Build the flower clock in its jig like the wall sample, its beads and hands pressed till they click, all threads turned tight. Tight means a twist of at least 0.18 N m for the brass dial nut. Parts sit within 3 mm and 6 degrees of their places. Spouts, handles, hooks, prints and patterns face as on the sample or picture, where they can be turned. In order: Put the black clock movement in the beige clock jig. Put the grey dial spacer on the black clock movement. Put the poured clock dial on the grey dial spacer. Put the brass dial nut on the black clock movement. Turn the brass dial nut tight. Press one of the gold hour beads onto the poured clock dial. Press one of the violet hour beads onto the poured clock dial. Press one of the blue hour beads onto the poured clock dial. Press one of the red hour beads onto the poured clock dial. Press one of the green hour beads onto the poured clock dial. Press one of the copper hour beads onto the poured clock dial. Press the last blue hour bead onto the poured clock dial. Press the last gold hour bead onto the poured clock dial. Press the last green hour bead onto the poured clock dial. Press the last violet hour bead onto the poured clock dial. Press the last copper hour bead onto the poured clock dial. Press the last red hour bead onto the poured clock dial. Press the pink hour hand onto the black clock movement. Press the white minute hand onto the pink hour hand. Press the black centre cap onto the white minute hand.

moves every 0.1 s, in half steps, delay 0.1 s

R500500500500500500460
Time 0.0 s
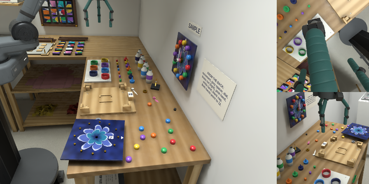C531 R449563529500600499517499401128e402501496

R510504497500498498460
R526510494500494496460
R549518487500490492460
R573524483501486486460
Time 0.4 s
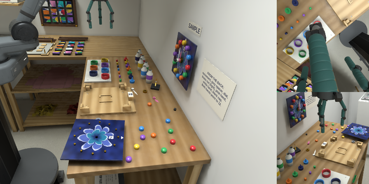C531 R452565529502600499520499402110e403502496

R587530479501482484460
R593532478501480482460
R599534478501480480460
R599532478501480480460
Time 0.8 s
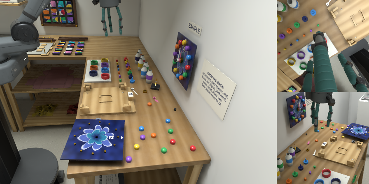C531 R471572524514599500532496405074e410505494

R599532478501480480460
R599532478501480480464
R599532478501478480500
R599532478501478480500
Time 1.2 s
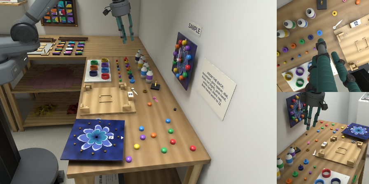C531 R492579519526596503545491411038e419510491

R599534478501480480500
R599532480501480478500
R599532480501478478500
R599532478501478480500
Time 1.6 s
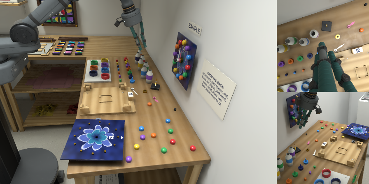C531 R513586515538592508557483419025e429517488

R595530478501480480500
R589528480501482482500
R571522488501486484500
R550514493501490490500
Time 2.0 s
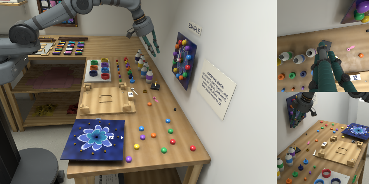C531 R532593510548587514565476428025e440529482

R528506498500494494500
hold
hold
R500498500
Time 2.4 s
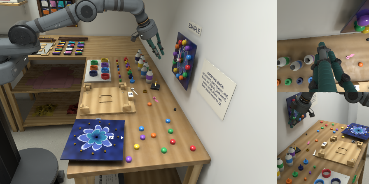C531 R537594510550585516567474430025e444536481

hold
R500504500
R500514500e496508500
R500528502e498524500
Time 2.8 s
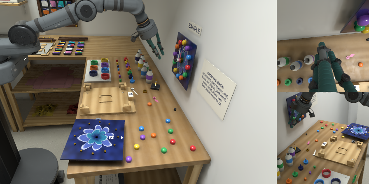C531 R537595510550585516567473430025e444536481

R500542500e498530500
R502544500e496532498
R500536500e498532500
R500532500e498532500
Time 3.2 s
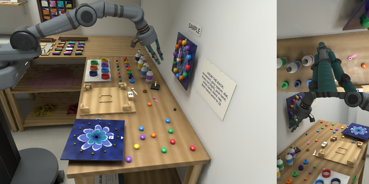C531 R537603510550585516567474430025e444542481

R500532500e498530500
R500530500e498530500
R500530500e498530498
R500532500e498532498
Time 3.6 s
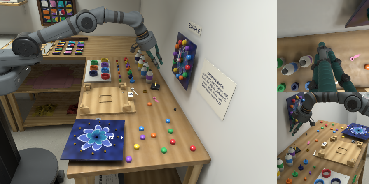C531 R537610510550585516567473430025e443548481

R500532500e498532500
R500532500e498532500
R500530500e498532500
R500532498e498532498
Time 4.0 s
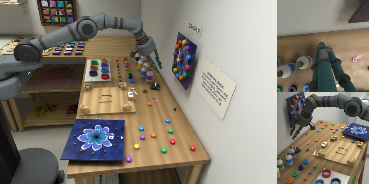C531 R537617510550585516567473430025e443555481

R500532500e498534498
R500534500e498536500
R500530500e498536500
R500522500e500536498
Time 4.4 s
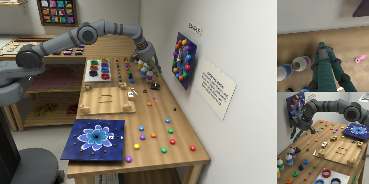C531 R537624509550585516567473430025e443563481

Re500524498
hold
hold
hold
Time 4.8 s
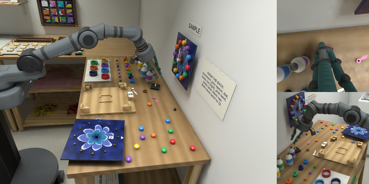C531 R537626509550585516567473430025e444568481

hold
R500518502
R502530504502500500500
R502534504
R502528500
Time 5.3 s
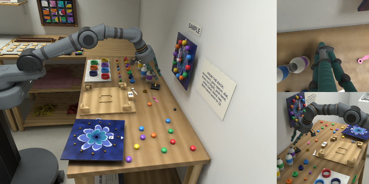C531 R537629510550585516567474430025e444568481

R500518500
hold
R500502500
hold
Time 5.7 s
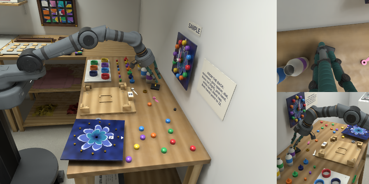C531 R537633510550585516567474430025e444568481

R500500500500500500482
hold
hold
hold
hold
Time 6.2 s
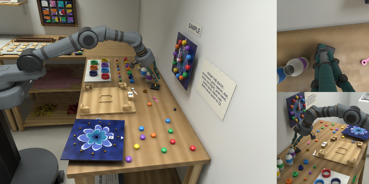C531 R537633510550585516567474430010e444568481

R500502500500500498497
hold
hold
R500500500
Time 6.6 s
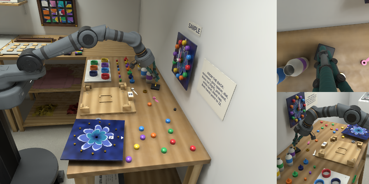C531 R537634510551584516566473430005e443567481

hold
hold
R500486500500502500500
R498470498500508500500
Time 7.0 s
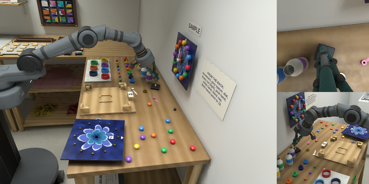C531 R537634510551584516566473430004e443567481

R483462491500516500500
R467460480500524502500
R444464465498532502500
R427470454498538500500e427416519
